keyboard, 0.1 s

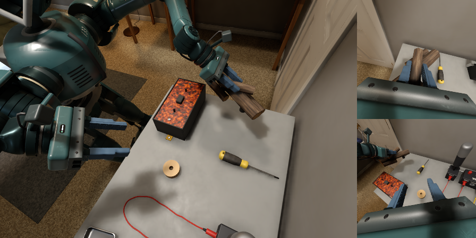R -158 317 174, 79 58 21, 26 0 -96, 55. L 139 423 406, 72 62 -31, -40 1 -91, 27. Base. Camera 628, -9 82 56, 99 11 0

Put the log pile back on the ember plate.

L> a22 f1 w4 e7 j1 x27
